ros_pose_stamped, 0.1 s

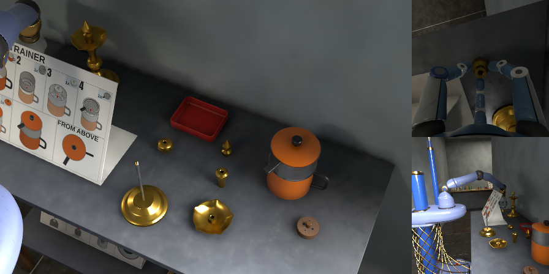R 653 260 46, 5 24 -97, 73 -68 -13, 35, tips 0 -26 146, 22 13 146, -22 13 146. Base. Camera -218 -765 1296, 54 27 -79, 44 -90 -1
pose: {position: {x: 0.6529, y: 0.2601, z: 0.0457}, orientation: {x: -0.912, y: -0.390, z: -0.073, w: 0.100}}
gripper: {position: 0.0351}
thumb: {thumb_x: 0.0000, thumb_y: -0.0257, thumb_z: 0.1465}
index: {index_x: 0.0222, index_y: 0.0127, index_z: 0.1464}
middle: {middle_x: -0.0221, middle_y: 0.0126, middle_z: 0.1464}
base: {forward: 0.0000, left: 0.0000, turn_left: 0.000}

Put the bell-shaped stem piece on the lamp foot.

pose: {position: {x: 0.6528, y: 0.2600, z: 0.0461}, orientation: {x: -0.912, y: -0.390, z: -0.073, w: 0.100}}
gripper: {position: 0.0319}
thumb: {thumb_x: 0.0000, thumb_y: -0.0227, thumb_z: 0.1465}
index: {index_x: 0.0202, index_y: 0.0117, index_z: 0.1464}
middle: {middle_x: -0.0201, middle_y: 0.0116, middle_z: 0.1464}
base: {forward: 0.0001, left: 0.0000, turn_left: 0.000}
